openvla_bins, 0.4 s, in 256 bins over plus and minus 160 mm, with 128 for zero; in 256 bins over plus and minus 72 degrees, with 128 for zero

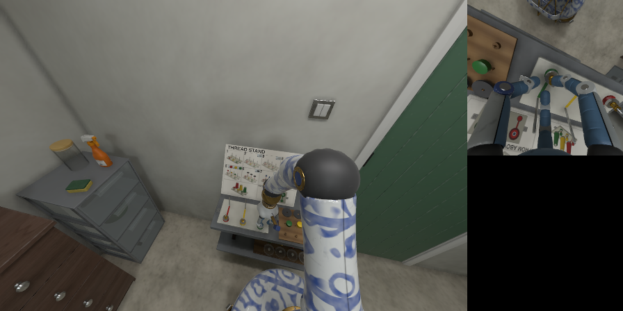R 147 312 742, 0 77 64, -96 -19 22, 22, tips 0 -18 146, 18 10 147, -16 9 147. Base. Camera 784, 0 -76 -65

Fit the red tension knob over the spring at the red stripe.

194 122 125 128 138 136 65 128 127 128 128 128 128 127 129 128 128 128 128
